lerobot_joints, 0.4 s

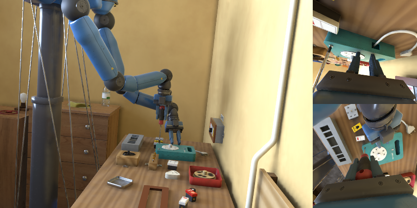R joints -47 30 73 0 -103 141, 440 169 188, 0 -1 -100, 100 -7 0, 33. L joints 16 13 63 46 -80 -100, 528 177 60, 20 -68 -70, 96 28 0, 29. Torso joints 830. Base. Camera 576 -1520 489, -10 99 -14, 99 11 9
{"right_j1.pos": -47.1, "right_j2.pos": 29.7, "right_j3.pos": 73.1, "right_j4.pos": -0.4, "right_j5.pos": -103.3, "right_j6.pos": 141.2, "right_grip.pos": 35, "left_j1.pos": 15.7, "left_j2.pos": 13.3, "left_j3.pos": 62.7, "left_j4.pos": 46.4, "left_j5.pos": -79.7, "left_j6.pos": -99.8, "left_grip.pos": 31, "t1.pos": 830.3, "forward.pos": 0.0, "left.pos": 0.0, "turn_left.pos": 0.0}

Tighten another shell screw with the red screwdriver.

{"right_j1.pos": -47.2, "right_j2.pos": 29.3, "right_j3.pos": 73.7, "right_j4.pos": -0.7, "right_j5.pos": -102.9, "right_j6.pos": 88.1, "right_grip.pos": 0, "left_j1.pos": 15.7, "left_j2.pos": 13.3, "left_j3.pos": 62.3, "left_j4.pos": 46.2, "left_j5.pos": -79.4, "left_j6.pos": -99.9, "left_grip.pos": 31, "t1.pos": 830.2, "forward.pos": 0.0, "left.pos": 0.1, "turn_left.pos": 0.0}
